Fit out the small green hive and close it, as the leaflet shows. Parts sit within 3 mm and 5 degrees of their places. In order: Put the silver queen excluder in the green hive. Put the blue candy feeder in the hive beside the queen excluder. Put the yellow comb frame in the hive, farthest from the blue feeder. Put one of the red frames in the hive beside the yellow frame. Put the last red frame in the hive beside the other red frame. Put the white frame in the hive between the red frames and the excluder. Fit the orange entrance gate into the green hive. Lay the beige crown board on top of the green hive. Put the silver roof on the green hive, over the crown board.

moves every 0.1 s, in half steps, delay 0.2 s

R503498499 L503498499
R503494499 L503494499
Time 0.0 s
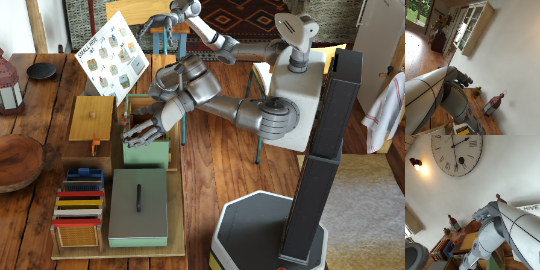C542 R470750662489537408402482504104t509490633i525612635m507613635r489613631e549803733 L463726510410542511512500599104t509510633i525388635m506387635r489387631e483755592

R503482499e499484497 L503482499e501490503
R503466499e499468497 L503468497e501474503
R503452499e498456499 L503454497e501460503
R503444499e494450499 L503444497e501454503
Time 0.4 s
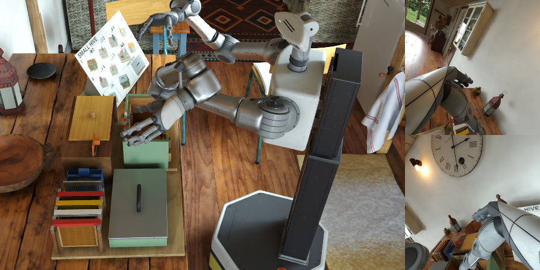C542 R469747662489537408402482504104t509490633i525612635m507613635r489613631e549802733 L462724510410543511512500599104t509510633i525388635m506387635r489387631e483754592

R501446498e495452498 L503446499e501458503
R501452498e496456498 L503454499e501462503
R503458499e498460499 L501458498e501466503
R503460499e499462497 L501460498e501468503
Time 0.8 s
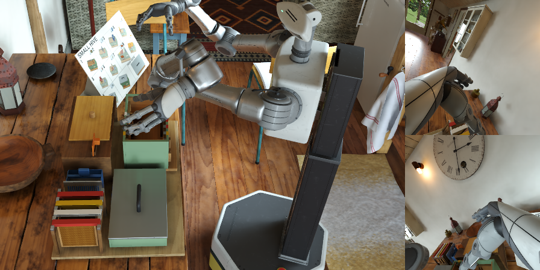C542 R469735662489537408402482504104t509490633i525612635m507613635r489613631e548789733 L463712510410543510512500599104t509510633i525388635m506387635r489387631e483741592

R503456497e499460497 L503456499e501464503
R503456497e499458497 L504458500e502464505
R503462499e502462496 L503462497e502470505
R503476499e504476495 L503476497e502482505
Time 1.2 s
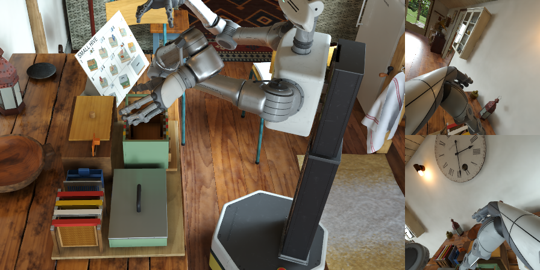C542 R470728662489537408402482504104t509490633i525612635m507613635r489613631e548783733 L462705510410543511512500599104t509510633i525388635m506387635r489387631e483735592

hold
hold
L500498500
hold
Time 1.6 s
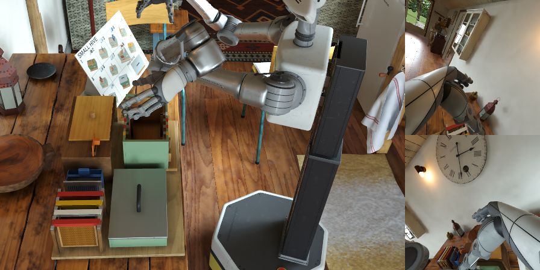C542 R470724662489537408402482504104t509490633i525612635m507613635r489613631e549777733 L463701510410543510512500599104t509510633i525388635m506387635r489387631e483729592

R503496499
B498502503
B492510513
B482523528
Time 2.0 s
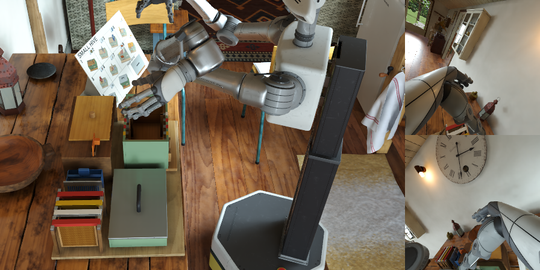C542 R470724662489537408402482504104t509490633i525612635m507613635r489613631e549777733 L463701510410543510512500599104t509510633i525388635m506387635r489387631e484729592

B472534542
B467539549
B467538549
B473532540
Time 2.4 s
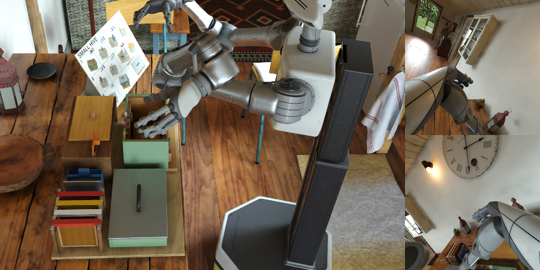C542 R471724632500537407402482493104t509490633i525612635m507613635r489613631e542777711 L480701479410543500500500600104t509510633i525388635m506387635r489387631e492729563

B483521526
hold
hold
hold
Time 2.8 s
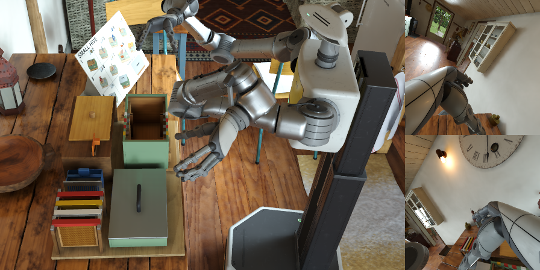C542 R475723608507537408403482485104t509490633i525612635m507613635r489613631e539777694 L497701457410542494493500600104t509510633i525388635m506387635r489387631e501729544

hold
hold
hold
hold
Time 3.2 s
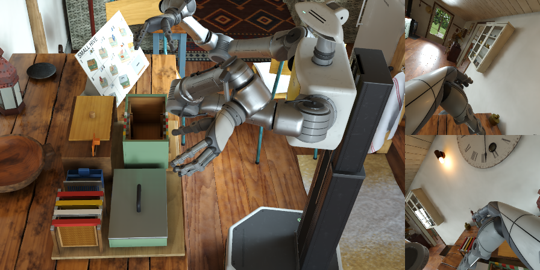C542 R473724610507537407403482485104t509490633i525612635m507613635r489613631e539777694 L495701460410543493493500600104t509510633i525388635m506387635r489387631e501729544

hold
hold
hold
hold
